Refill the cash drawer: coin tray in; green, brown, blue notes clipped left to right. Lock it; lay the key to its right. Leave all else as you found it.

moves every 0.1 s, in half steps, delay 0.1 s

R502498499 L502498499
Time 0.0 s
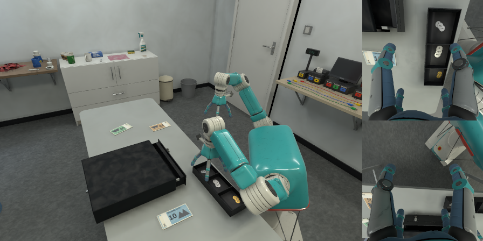C532 R554654519501600501478501403126t500427623i572500623m500572623r428500623e596625573 L533666421500600501522499597126t500573623i573500623m500427623r427500623e565639363

R502494499 L502494499
R504486499e487504505 L504486499e491500499
R506474498501500502500e479502507 L504474501e487496498
R504466501e480492505 L504466499501500502500e489484499
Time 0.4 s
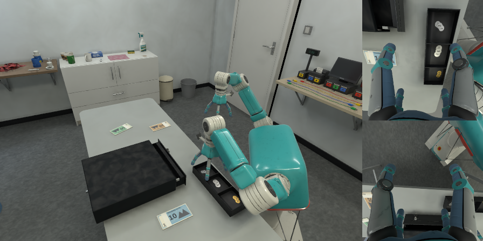C532 R554652519500600501478501403126t500427623i572500623m500572623r428500623e594625573 L533663421500600501522499598126t500573623i573500623m500427623r427500623e563639363

R504458499e485482501 L504458501e494474500
R504450499e486476496 L504450499e495466504
R502442499e487474494 L502444499e494464506
R502442499e491470492 L503444501e496462508
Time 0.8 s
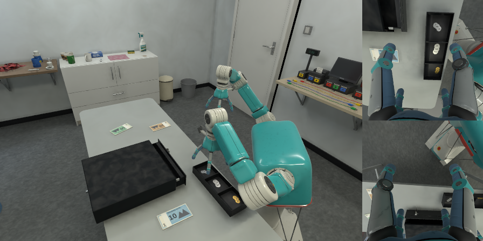C532 R555640519500600501478501403126t500427623i572500623m500572623r428500623e591620572 L534651421499600501522499598126t500573623i573500623m500427623r427500623e562632363

R502446499501500502500e497466492 L503448501e498462505
R502454499e502464495 L502454499e501462504
R502454499e504462494 L502454499e501462504
R502458499e505462496 L502458499e501464502
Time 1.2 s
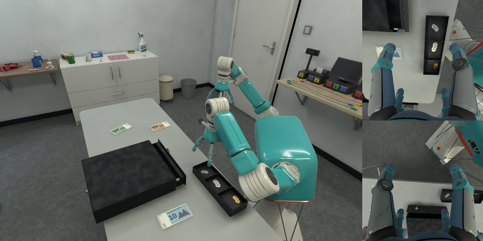C532 R555630519499600501478501403126t500427623i572500623m500572623r428500623e591612571 L534641421499600501522500598126t500573623i573500623m500427623r427500623e562623365

R502456499e507458496 L502458499e501464502
R502454499e509456495 L500456500e501464502
R502456499e509458495 L500456500e501464502
R500456500e507460496 L502456499e503460503
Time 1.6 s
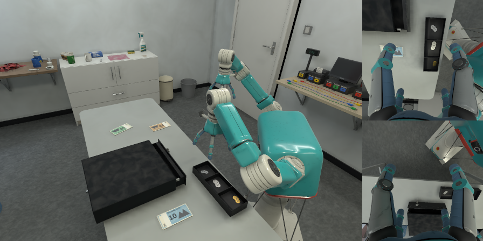C532 R555622519499600501478501403126t500427623i572500623m500572623r428500623e593603570 L534634421499600501522500598126t500573623i573500623m500427623r427500623e562615365

R500458500e507460496 L502458499e504460501
R502456499e507458496 L502456499e505460502
R502456499e507460496 L501456502e503458503
R500458500e505460496 L501458502e503460501
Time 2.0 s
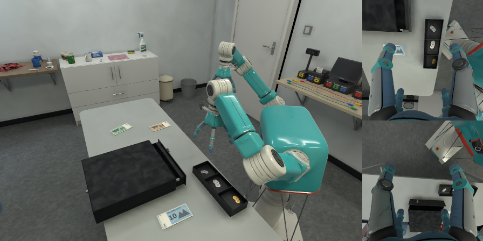C532 R555612519499600501478501403126t500427623i572500623m500572623r428500623e594594568 L533623421499600501522500598126t500573623i573500623m500427623r427500623e563606366

R500458500e505458496 L502458499e503460501
R500456500499500498500e505458496 L502456499e504458501
R502452499e506456494 L502452499e505456502
R502456499e505458496 L500456500499500498500e503458503
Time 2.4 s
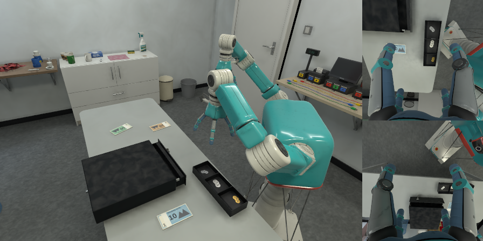C532 R554604519500600501478501403126t500427623i572500623m500572623r428500623e595585567 L533615421499600501522500597126t500573623i573500623m500427623r427500623e564597366

R500458500e505458496 L500458500e503458503
R500458500e506460498 L500458500e503460501
R500462500e504462501 L500462500e500466500
R502472499e503466503 L502472499e501470496
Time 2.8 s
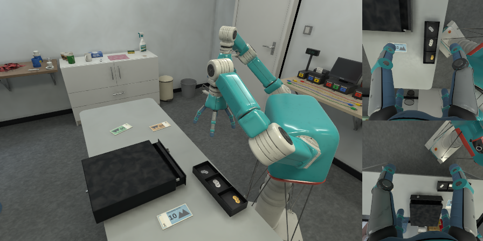C532 R554596519500600501478501403126t500427623i572500623m500572623r428500623e596576567 L533607421500600500522500598126t500573623i573500623m500427623r427500623e564589367

R500484500e501480504 L500484500e501482496
hold
hold
hold
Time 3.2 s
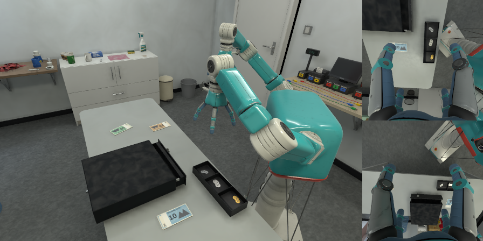C532 R554594519500600501478501403126t500427623i572500623m500572623r428500623e596574567 L533606421500600500522500598126t500573623i573500623m500427623r427500623e564586367

hold
hold
hold
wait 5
B501500499
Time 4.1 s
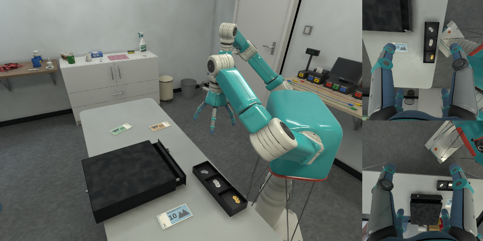C532 R554594519500600501478501403126t500427623i572500623m500572623r428500623e596574567 L533606421500600500522500598126t500573623i573500623m500427623r427500623e564586367

B505500493
B512500481
B520499467
L499498504 B529498455
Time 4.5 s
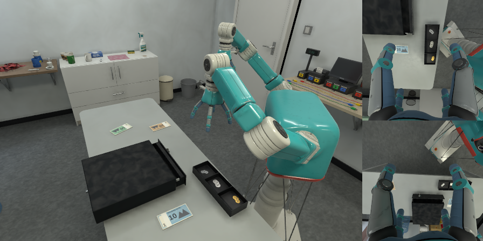C532 R552594524500600501473501404126t500427623i572500623m500572623r428500623e596574570 L526605427500600501527500596126t500573623i573500623m500427623r427500623e554586372

R498500505 B536497448
L497498503 B542495441
B546494436
B550492438
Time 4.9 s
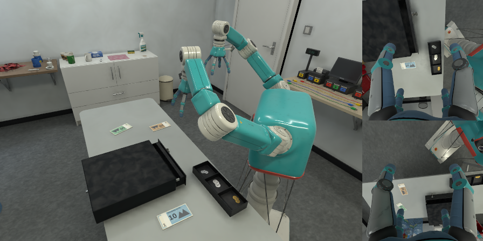C532 R547594550500600501451501413126t500427623i572500623m500572623r428500623e601574583 L499605462500600500549500587126t500573623i573500623m500427623r427500623e519586397

B552490442
R500498500 B552488444
B551486446
B548484451
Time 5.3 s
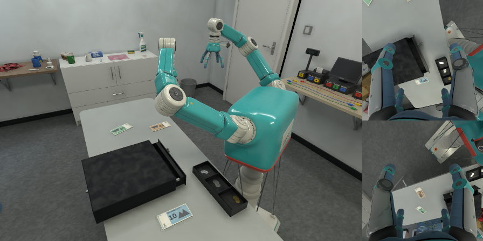C532 R546594577501600500433501426126t500427623i572500623m500572623r428500623e605574596 L479605502500600500567500574126t500573623i573500623m500427623r427500623e483586434

L502498499 B545483457
B539481465
B531480475
B523478486
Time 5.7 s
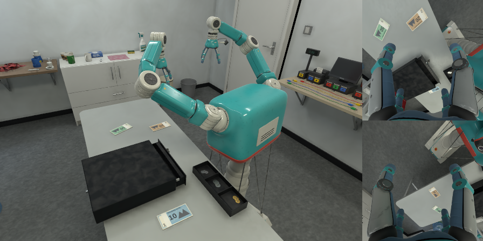C532 R547594595501600500422501437126t500427623i572500623m500572623r428500623e610574606 L469606531500600500577500563126t500573623i573500623m500427623r427500623e461586468

B515477499
R502496495 B506475511
L502496493 B500475521
R501496491 L503494490502500499500 B496475522
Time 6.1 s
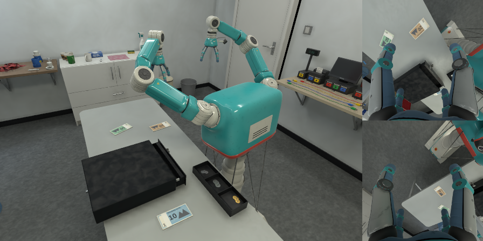C532 R545594599501600500422501438126t500427623i572500623m500572623r428500623e608574610 L467606536500600500578500562126t500573623i573500623m500427623r427500623e457586473

B495476520
R500498500 L502498499 B495478520
B496478526
B496479536
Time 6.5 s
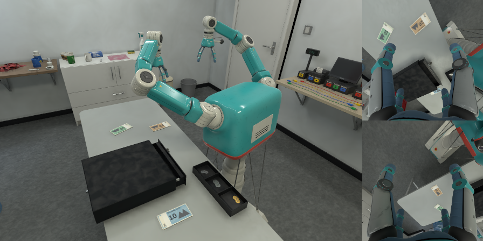C532 R539594596501600500426501433126t500427623i572500623m500572623r428500623e601574611 L466606527500600501574499568126t500573623i573500623m500427623r427500623e460586464

R501496496 L501496496 B495481543
L499498496 B495482548
B495484551
B495486558
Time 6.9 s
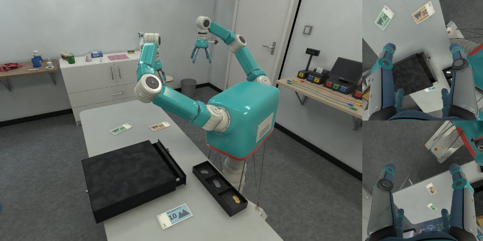C532 R528594588501600500437501423126t500427623i572500623m500572623r428500623e587574612 L465606510500600501563499577126t500573623i573500623m500427623r427500623e469586447

R499498498 B496488565
L501496497 B496491567
B496493574
R499498498 B497495577
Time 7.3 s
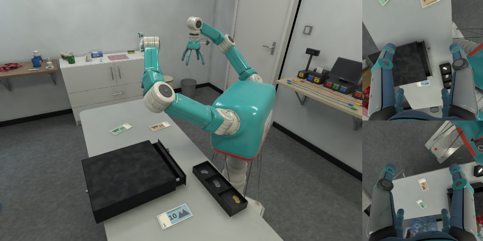C532 R512594573500600501456501410126t500427623i572500623m500572623r428500623e567574611 L470606482500600501544499590126t500573623i573500623m500427623r427500623e485586425

R501496497500498500500 B497498579
B498501582
R500498500 L501498497 B499504584
B500507583
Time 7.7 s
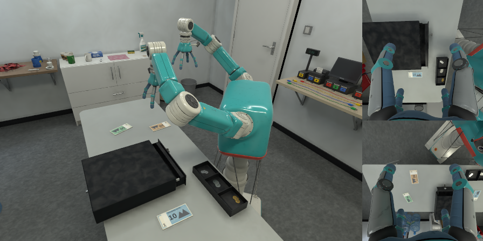C532 R501594557500600501476501403126t500427623i572500623m500572623r428500623e544574604 L479605459500600501524499597126t500573623i573500623m500427623r427500623e509586404

B501509585
B501512584
B501515580
B501517577
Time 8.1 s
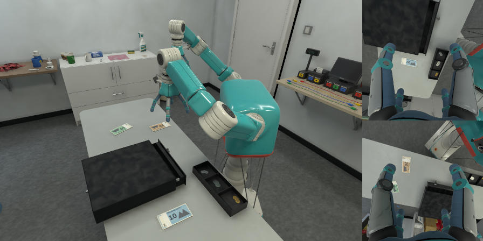C532 R490594531500600501506501400126t500427623i572500623m500572623r428500623e520574590 L497605431500600501495499600126t500573623i573500623m500427623r427500623e538586388

L499498498 B500520568
B499523564
B498526565
R501498497 B498528562
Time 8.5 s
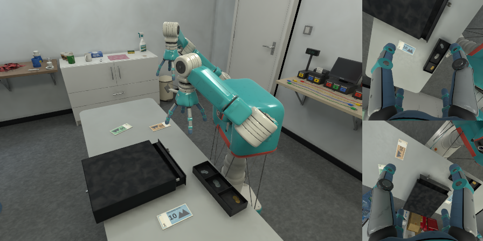C532 R485594512500600501526501403126t500427623i572500623m500572623r428500623e502574575 L513606415500600501475499597126t500573623i573500623m500427623r427500623e563586381

B498531558
B498533552
B497536541
L498498501 B496538534
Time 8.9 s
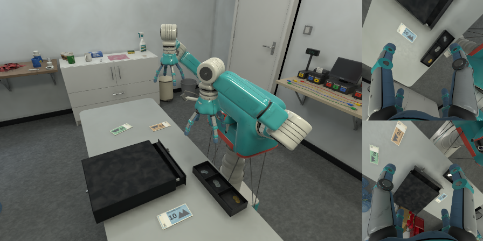C532 R485594497500600501540501408126t500427623i572500623m500572623r428500623e491574560 L526606405499600501461499592126t500573623i573500623m500427623r427500623e583586380

R501498504500502500500 B496539533
L503496501 B496541530
B496542523
B496543518
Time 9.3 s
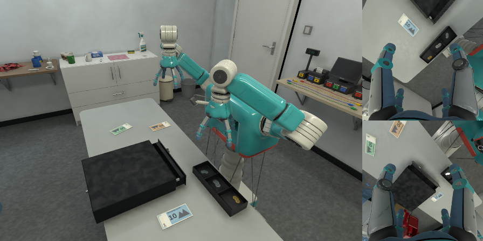C532 R485594490500600501546501411126t500427623i572500623m500572623r428500623e486574554 L533606401500600501453499588126t500573623i573500623m500427623r427500623e592586380

L503496503 B497543516
hold
hold
L499498503
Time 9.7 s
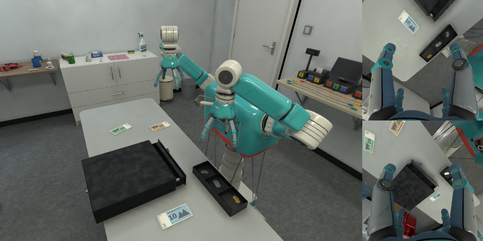C532 R486594488500600501548501412126t500427623i572500623m500572623r428500623e486574552 L536606401499600501452499588126t500573623i573500623m500427623r427500623e596586381

hold
hold
hold
hold
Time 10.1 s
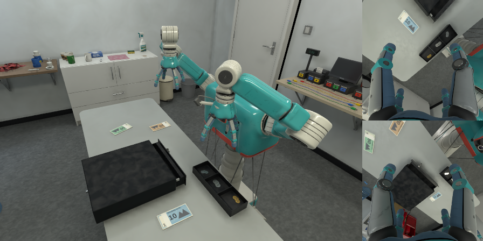C532 R486594488500600501548501412126t500427623i572500623m500572623r428500623e486574552 L536606401500600501452499587126t500573623i573500623m500427623r427500623e596586381

hold
hold
hold
B500500497
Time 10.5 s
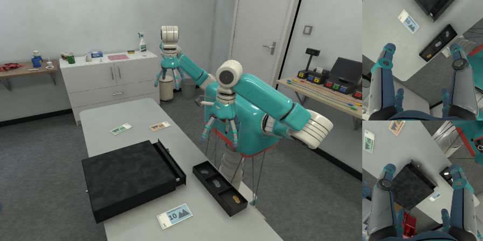C532 R486594488500600501549501413126t500427623i572500623m500572623r428500623e486574552 L536606401499600501451499587126t500573623i573500623m500427623r427500623e596586381

B500500486
B501500475
L501498504 B501500471
hold
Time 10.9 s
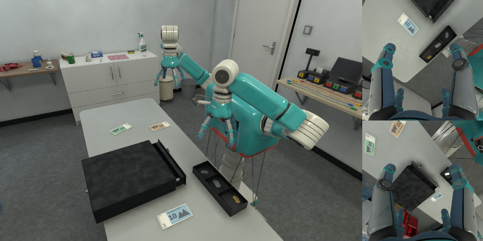C532 R485594493500600501544501410126t500427623i572500623m500572623r428500623e488574556 L530606403500600501456499590126t500573623i573500623m500427623r427500623e590586381

hold
hold
hold
hold
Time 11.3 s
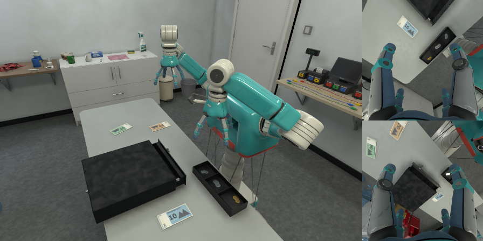C532 R485594493500600501544501410126t500427623i572500623m500572623r428500623e488574557 L530606403500600501456499590126t500573623i573500623m500427623r427500623e589586380

hold
hold
hold
hold
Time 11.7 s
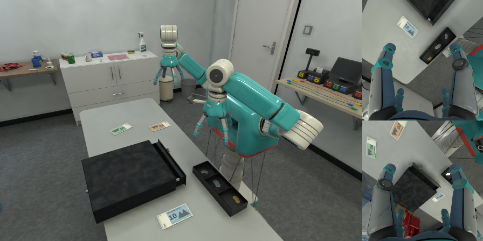C532 R485594493500600501544501410126t500427623i572500623m500572623r428500623e488574557 L530606403499600501456499590126t500573623i573500623m500427623r427500623e589586380

L503500501t500499500i499500500m500501500r501500500 B500500500
L506518506500506500500t500491500i491500500m500509500r509500500e511502496
L511542513500514500500t500488500i488500500m500512500r512500500e523504492
L515570520500522500500t500489500i489500500m500511500r511500500e526516485
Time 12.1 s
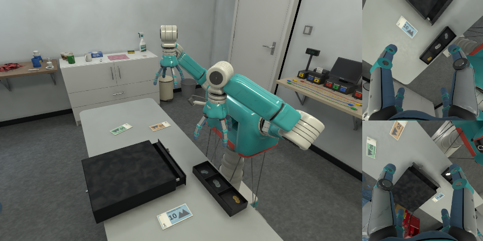C532 R485594493500600501544501410126t500427623i572500623m500572623r428500623e488574557 L531610405500600501461499592116t500565624i565500624m500435624r435500624e591587380

L520594527500528500500t500492500i489500500m500511500r511500500e524530479
L521608529500530500500t500494500i489500500m500511500r511500500e524536477
L521612531500532500500t500495500i489500500m500511500r511500500e519534481
L522612533500534500500t500495500i489500500m500511500r511500500
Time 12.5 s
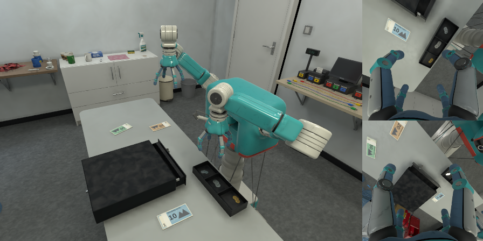C532 R485594493500600501543501410126t500427623i572500623m500572623r428500623e488574557 L536636412500600500485500599092t500555624i550500623m500450623r450500623e596593375

L524612532500534500500t500494500i495500500m500504500r504500500
L521610531501532502500t500492500i496500500m500504500r504500500
L519614530501532502500t500491500i496500500m500504500r504500500
L516612528500532500500t500500499i494500499m500506499r506500499
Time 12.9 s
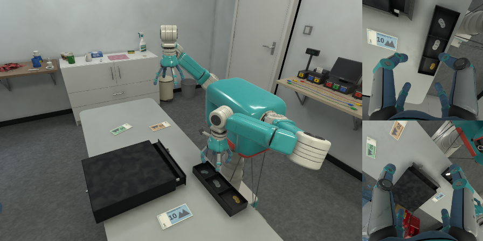C532 R485594493500600501544501410126t500427623i572500623m500572623r428500623e488574557 L540658417500600500507500600079t500547624i545500624m500455624r455500624e595602372

L517612530500530500500t500488498i476500495m500524495r524500495
L521608531500524500500t500497500i496500500m500504500r504500500
L525600529500520500500i505500501m500495501r495500501
L521576524498514501500
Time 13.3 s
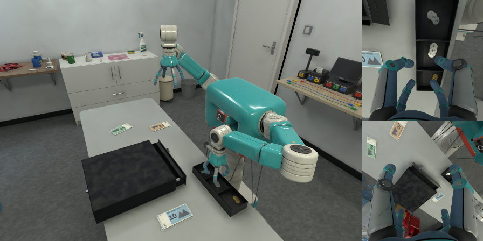C532 R485594493500600501544501410126t500427623i572500623m500572623r428500623e488574557 L544683424500600500527500596067t500542623i538500623m500461623r461500623e589613370

L514550516498508501500
L507522508
L505506502
hold
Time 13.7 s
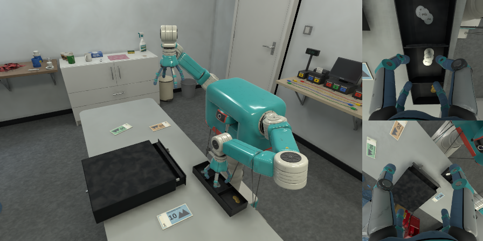C532 R485594493500600501543501410126t500427623i572500623m500572623r428500623e488574557 L546688426500600500529500596072t500542623i542500623m500457623r457500623e587617370

hold
hold
hold
hold
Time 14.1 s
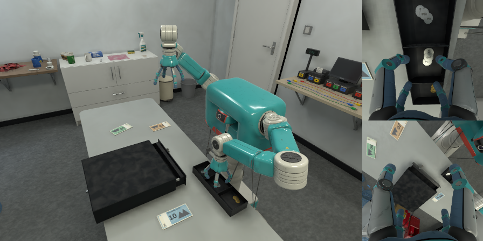C532 R485594493500600501543501410126t500427623i572500623m500572623r428500623e488574557 L546688426500600500529500596072t500542623i542500623m500457623r457500623e587617370

L501494502
hold
hold
L502498499
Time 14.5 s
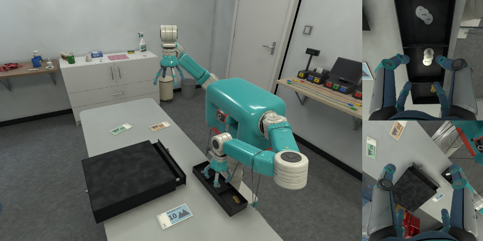C532 R485594493500600501543501410126t500427623i572500623m500572623r428500623e488574557 L546688426500600500529500596072t500542623i542500623m500457623r457500623e587617370

hold
L503500501
L510512503501496502500
L516528503503492501500
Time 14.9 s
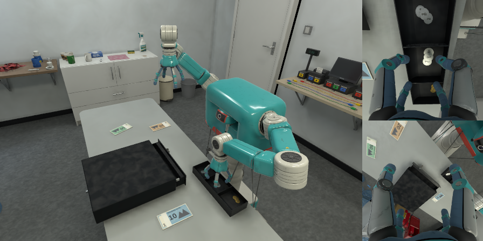C532 R485594493500600501543501410126t500427623i572500623m500572623r428500623e488574557 L547690426500600500527500596072t500542623i542500623m500457623r457500623e587618370

L515534501
L506528500500498500500e496514499
L501516502e492504501
hold
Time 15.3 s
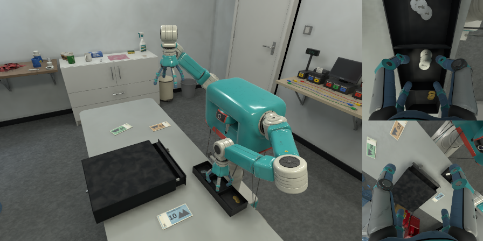C532 R485594493500600501544501410126t500427623i572500623m500572623r428500623e488574557 L548695426500600501526500597072t500542623i542500623m500457623r457500623e587621370

hold
hold
Lt500517500i516500500m500484500r484500500
Lt500516501m500485500r485500500
Lt500514500i514500500m500486500r486500500
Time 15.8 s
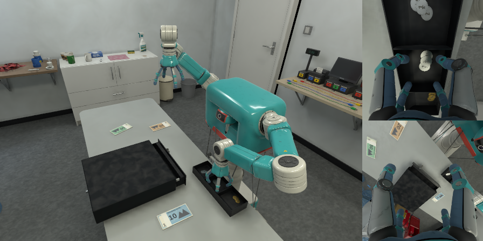C532 R485594493500600501543501410126t500427623i572500623m500572623r428500623e488574557 L548695427500600501526499597088t500551624i550500624m500450624r450500624e587621370

Lt500511499i511500499m500489499r489500499
Lt500514498i514500498m500486498r486500498
Lt500517497i518500496m500482496r482500496
Lt500520495i520500495m500480495r480500495
Lt500524493
Lt500527491
Lt500529490
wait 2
R497524499500508500500t500508500i492500500m500492500r508500500e500500513 L502480499
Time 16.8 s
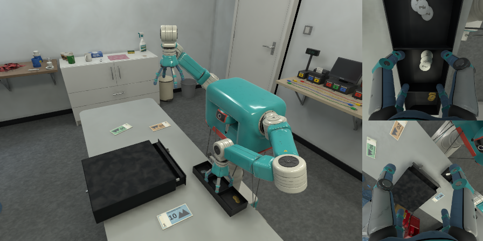C532 R485594493500600501543501410126t500427623i572500623m500572623r428500623e488574557 L548695426500600501525500597095t500555624i554500625m500446625r446500625e587621370

R495554498500516500500t500512500i488500500m500488500r512500500e500496525 L502458499
R490586497500526500500t500511500i489500500m500489500r511500500e491504530 L501430502
R486608496498532501500t500509499i490500499m500490499r510500499e477522527 L499414503500498500500
R484624495497536499500t500506500i490500500m500490500r510500500e469536519 L497408499500484500500e518460504
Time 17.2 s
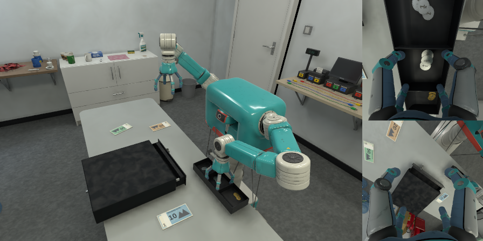C532 R483608492500600501530501405107t500440623i560500624m500560624r440500624e486575562 L548685426500600500525500597097t500556624i553500625m500446625r445500625e590613370

R484628495499538498500t500505500i489500500m500489500r511500500 L493416498500470500500e513468506
R484626495500538500500t500505500i488500500m500488500r512500500 L488444496500456500500e504476505
R484626495500536500500t500506500i489500500m500489500r511500500e465554497 L485472494500446500500e498488505
R483628493498534501500t500508500i489500500m500489500r511500500e466558493 L485488494500440500500e495494504
